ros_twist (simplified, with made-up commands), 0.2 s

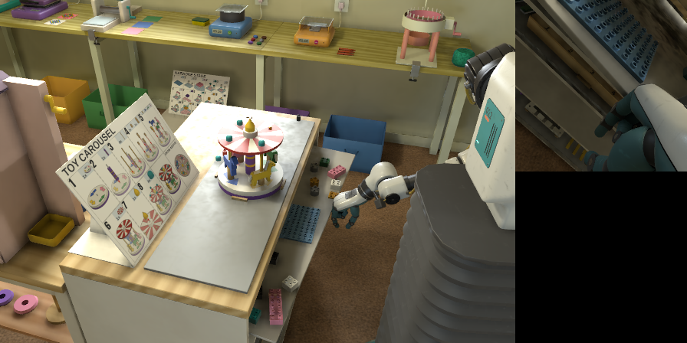R 258 -362 645, 0 0 -100, 100 -4 1, 9, tips 15 30 124, 15 64 126, 6 43 73, -10 40 66, -22 39 59. Base. Camera 451 768 1652, 6 -81 -58, -100 -8 0

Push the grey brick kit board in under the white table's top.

twist: {linear: {x: 0.065, y: -0.015, z: 0.005}, angular: {x: 0.00, y: 0.00, z: 0.00}}
gripper: {position: 0.009}
thumb: {thumb_x: 0.000, thumb_y: 0.000, thumb_z: 0.000}
index: {index_x: 0.000, index_y: 0.000, index_z: 0.000}
middle: {middle_x: 0.000, middle_y: 0.000, middle_z: 0.000}
ring: {ring_x: 0.000, ring_y: 0.000, ring_z: 0.000}
little: {little_x: 0.000, little_y: 0.000, little_z: 0.000}
cmd_vel: {linear: {x: 0.000, y: 0.000}, angular: {z: 0.00}}
